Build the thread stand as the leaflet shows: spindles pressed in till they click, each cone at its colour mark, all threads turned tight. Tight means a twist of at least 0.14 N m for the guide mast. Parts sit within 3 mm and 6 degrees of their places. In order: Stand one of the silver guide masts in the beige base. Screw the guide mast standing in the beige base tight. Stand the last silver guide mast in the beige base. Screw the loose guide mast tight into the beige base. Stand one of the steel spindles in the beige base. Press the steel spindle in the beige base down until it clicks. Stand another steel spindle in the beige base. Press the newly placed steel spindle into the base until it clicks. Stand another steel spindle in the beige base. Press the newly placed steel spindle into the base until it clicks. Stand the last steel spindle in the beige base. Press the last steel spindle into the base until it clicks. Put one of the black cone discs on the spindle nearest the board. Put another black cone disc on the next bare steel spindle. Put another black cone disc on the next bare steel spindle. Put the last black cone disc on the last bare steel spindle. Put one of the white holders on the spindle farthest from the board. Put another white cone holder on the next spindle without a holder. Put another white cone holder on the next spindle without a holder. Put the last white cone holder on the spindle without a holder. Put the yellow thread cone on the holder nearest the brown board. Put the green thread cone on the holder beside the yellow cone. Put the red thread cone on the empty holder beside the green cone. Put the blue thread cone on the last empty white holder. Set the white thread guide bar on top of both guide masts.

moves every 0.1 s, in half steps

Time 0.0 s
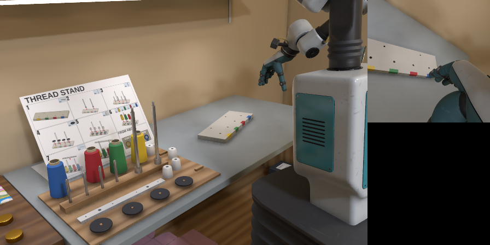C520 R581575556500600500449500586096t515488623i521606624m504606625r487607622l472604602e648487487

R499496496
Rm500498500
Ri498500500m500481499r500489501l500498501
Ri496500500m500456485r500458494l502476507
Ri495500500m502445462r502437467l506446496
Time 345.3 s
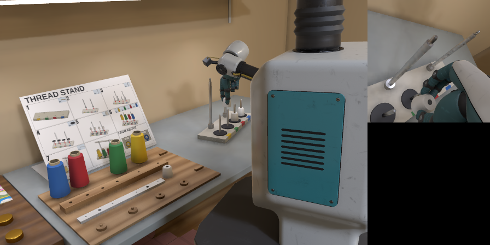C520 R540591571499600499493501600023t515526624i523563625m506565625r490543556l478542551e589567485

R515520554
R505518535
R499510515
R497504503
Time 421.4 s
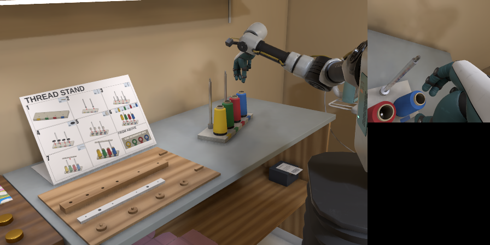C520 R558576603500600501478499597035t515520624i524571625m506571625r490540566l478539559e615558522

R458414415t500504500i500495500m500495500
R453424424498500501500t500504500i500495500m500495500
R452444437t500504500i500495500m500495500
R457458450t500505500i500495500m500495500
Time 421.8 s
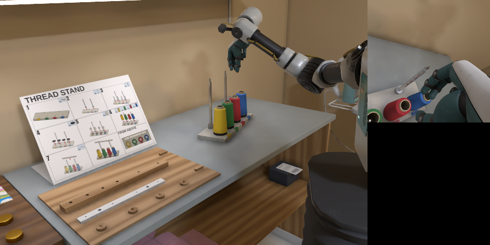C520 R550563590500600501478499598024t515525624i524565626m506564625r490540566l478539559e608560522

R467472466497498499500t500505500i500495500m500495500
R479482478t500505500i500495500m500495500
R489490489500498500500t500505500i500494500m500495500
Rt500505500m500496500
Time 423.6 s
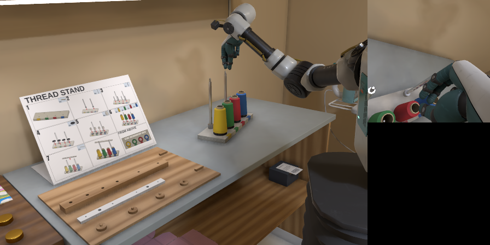C520 R541560585500600500475500597004t515537624i524556626m506556625r490540566l479539560e597562520

B501500543
B501500555
B501500565
B502500573
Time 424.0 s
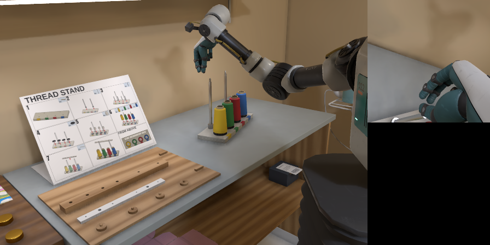C520 R511560573500600500459500591004t515537624i524556626m506556625r490540566l479539560e578562518

B502499577
B501499579
B501500575
B502500569
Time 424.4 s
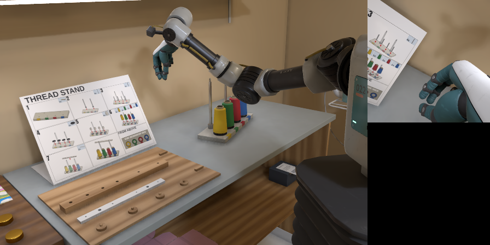C520 R475560549500600500441500580004t515537624i524556626m506556625r490540566l479539560e552562509

B502500560
B501500549
B500500536
B500500521
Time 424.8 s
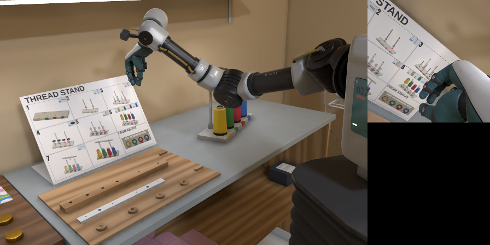C520 R456560531500600500431500572004t515537624i524556626m506556625r490540566l479539560e536562501

hold
hold
hold
hold
hold
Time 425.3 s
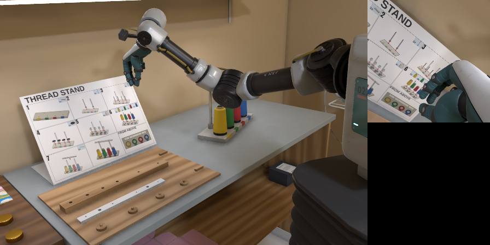C520 R456560530500600500430500572004t515537624i524556626m506556625r490540566l479539560e535562500

R502508484
R500520466500502500500
R498540441
R494554419500502500500
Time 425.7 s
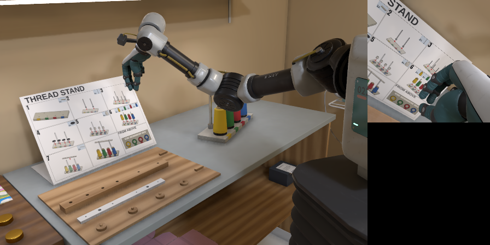C520 R455564525500600500431500572004t515537624i524556626m506556625r490540566l479539560e536566499

R495570399
R494574386500502500500
R497578381
R496576379
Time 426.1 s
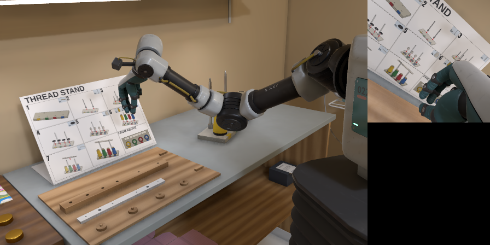C520 R454579504500600500432499573004t515537624i524556626m506556625r490540566l479539560e535580489

R498576379
R498574379
R499572380
R501572382
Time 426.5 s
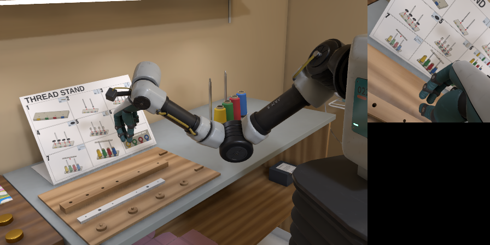C520 R453594481500600500432500573004t515537624i524556626m506556625r490540566l479539560e534595467

R501570382
R502564390
R502554407
R503546426
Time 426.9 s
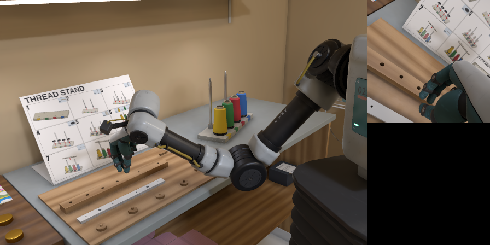C520 R453608459500600500432500573004t515537624i524556626m506556625r490540566l479539560e537603444

R502532450
R503520469500498500500
R502508484
hold
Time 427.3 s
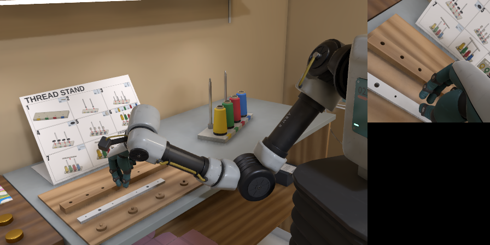C520 R453613452500600500431500573004t515537624i524556626m506556625r490540566l479539560e540605438

hold
hold
R504512499
R505526496
R505538496
